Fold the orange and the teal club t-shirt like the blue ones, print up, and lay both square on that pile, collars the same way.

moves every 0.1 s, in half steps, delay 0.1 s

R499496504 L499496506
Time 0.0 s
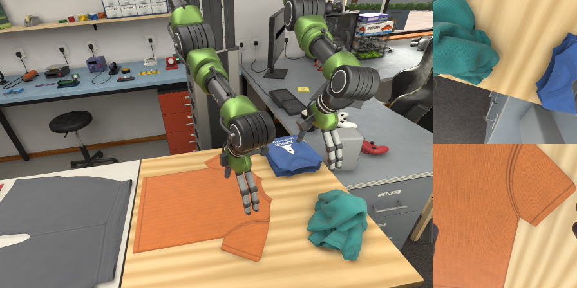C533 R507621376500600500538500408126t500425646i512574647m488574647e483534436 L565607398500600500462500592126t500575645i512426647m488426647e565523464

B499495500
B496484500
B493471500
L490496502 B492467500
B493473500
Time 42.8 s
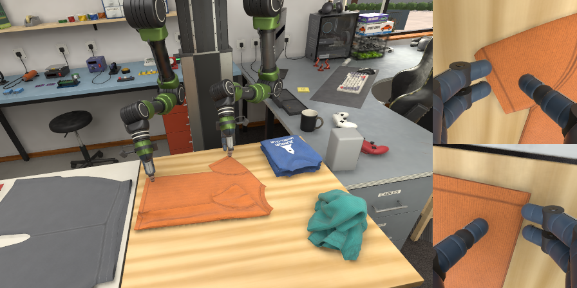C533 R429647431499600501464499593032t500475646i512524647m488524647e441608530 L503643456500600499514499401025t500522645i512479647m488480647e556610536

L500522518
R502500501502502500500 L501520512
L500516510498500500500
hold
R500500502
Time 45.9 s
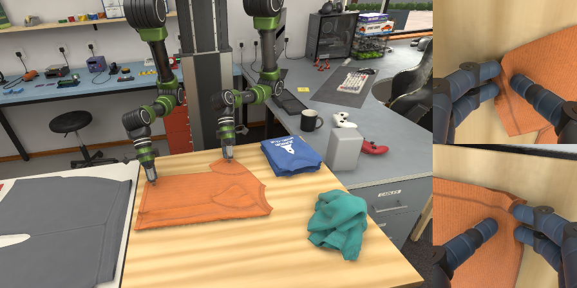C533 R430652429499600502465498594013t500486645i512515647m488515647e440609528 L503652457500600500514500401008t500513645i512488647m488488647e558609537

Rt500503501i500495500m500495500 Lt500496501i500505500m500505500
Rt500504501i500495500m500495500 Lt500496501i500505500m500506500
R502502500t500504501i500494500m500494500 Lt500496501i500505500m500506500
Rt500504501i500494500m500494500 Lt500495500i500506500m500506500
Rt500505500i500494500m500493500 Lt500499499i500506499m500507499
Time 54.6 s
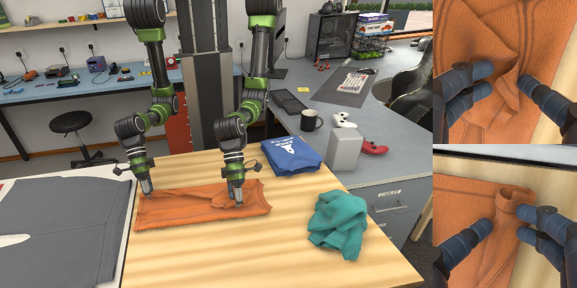C533 R430649409500600500465500594021t500480645i512519647m488518646e436611510 L506648395500600500514500401021t500520645i512481646m488481646e533606492

R501498498
R501498496m500500501 L501498496t500496499i500503499m500503499
R502498491 L501498494t500493497i500506498m500506498
R502496491 L502496491t500495498i500504499m500504499
R503496487 L502496489t500503501i500498501m500498501
R503496485 L503496485
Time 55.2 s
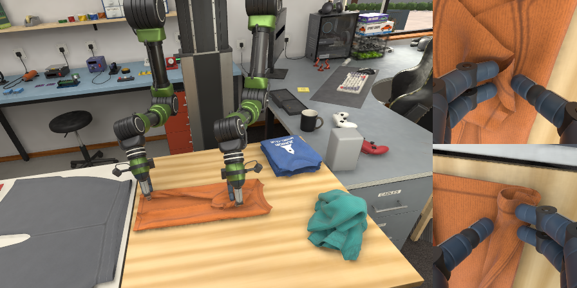C533 R430649408500600500465500594021t500481646i512518647m488519647e436611508 L506648393500600500514500401011t500514643i512486645m488486645e533605491

R503496477 L502496481
R501494471 L502494475
R503494467 L502494473
R503494469 L504494472
R505488470 L503490477
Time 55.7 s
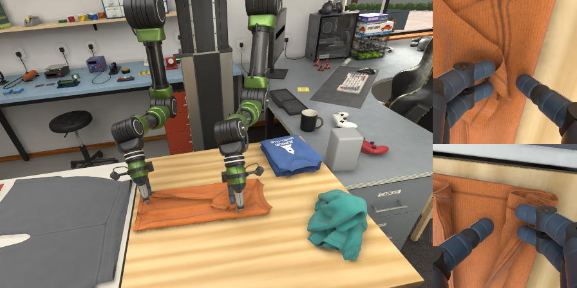C533 R431648402500600500465500594021t500481646i512518647m488519647e435611503 L507648389500600500514500401020t500519645i512482647m488482647e532604487

R507484476 L504486481
R510476479 L502478483
R513468485 L501472485
R515462486 L502466489
R516460490 L503466493
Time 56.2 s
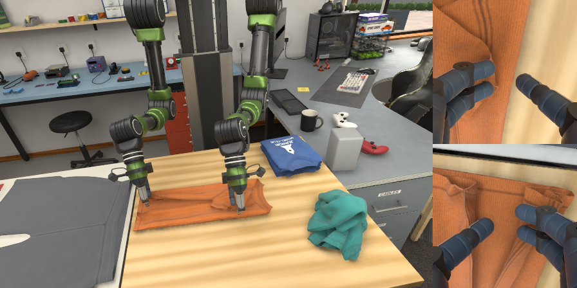C533 R432645397500600500465500594021t500481646i512518647m488519647e435611498 L507644384500600500514500401020t500519645i512482647m488482647e531602483

R511470493 L501474496
hold
L500494502
hold
hold
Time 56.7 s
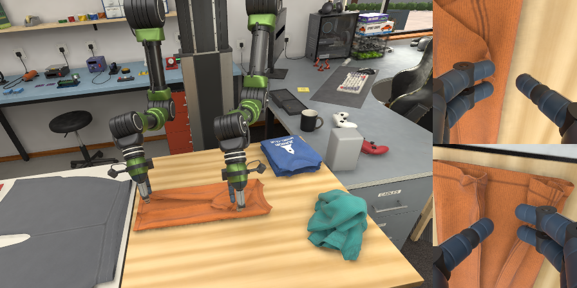C533 R434640396500600500465500594021t500481646i512518647m488519647e435611495 L507640383500600500514500401020t500519645i512482647m488482647e531601482

hold
R497500521502500501500 L505496503
R493500539505500503500 L509494502
R486502557507500503500 L515490503
R484504563509500502500 L519488504
R484508565509500504500 L524484505
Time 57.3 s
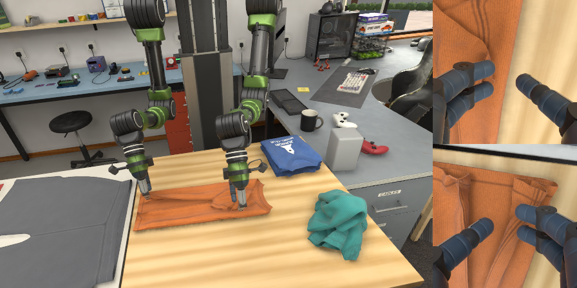C533 R432640402499600503465497594021t500481646i512518647m488518647e435611498 L508640383500600500515500401020t500519645i512482647m488482647e531601482

R486512565509500504500 L528482504
R487514560509500504500 L530482503
R486516557509500504500 L531482503
R488520554509500504500 L532480505
R489522550509500504500 L532480505
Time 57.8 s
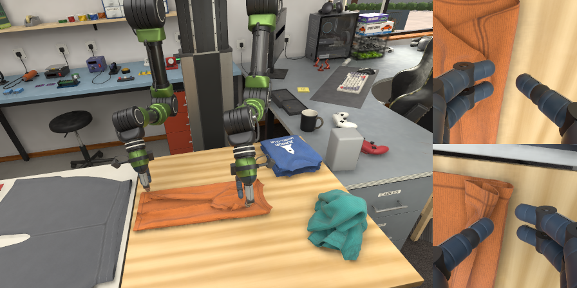C533 R429643414496600509465490593021t500481646i512518647m488518647e436611507 L514636384500600500514500401020t500519645i512482647m488482647e533601482

R493524539507500503500 L532480505
R495520524 L530482505
R498518511 L528484504
R501512504 L524486505
R501510498 L521488503
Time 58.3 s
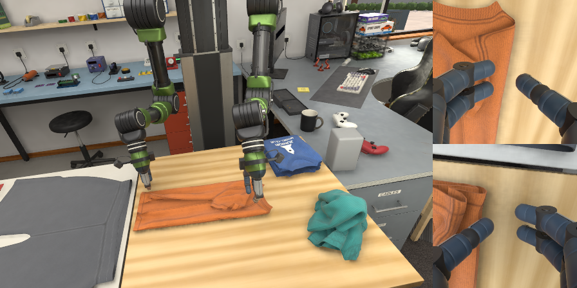C533 R428648420495599513465486593021t500481646i512518647m488518647e437611513 L520633384500600500514500401020t500519645i512482647m488482647e535602483

R501506494 L515490503
R503504485 L511492502
R503502479
R506500472
R505500470
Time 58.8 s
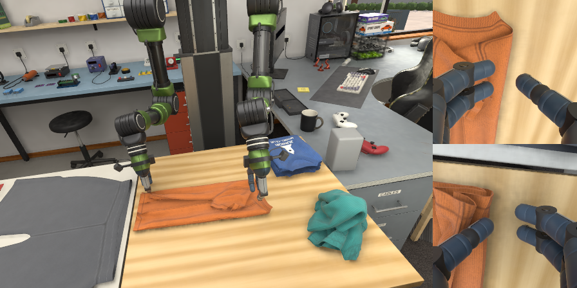C533 R428649417495599513466486593021t500481646i512518647m488518647e436611511 L522631384500600500514500401020t500519645i512482647m488482647e536602483

R505498470
R505498470
R505498470
R505498470500500500500
R506500472
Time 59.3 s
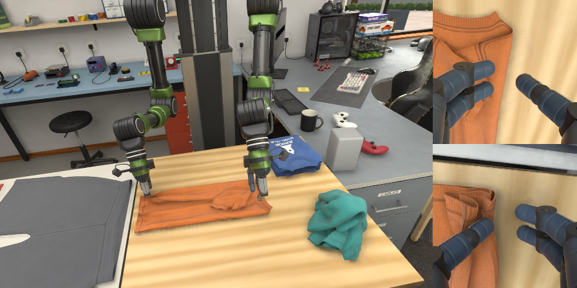C533 R429649411495599513465486593020t500481646i512518647m488518647e435611505 L522631384500600500514500401020t500519645i512482647m488482647e536602483

R506500472
R504500474
R505498476
R503498479
R504498481
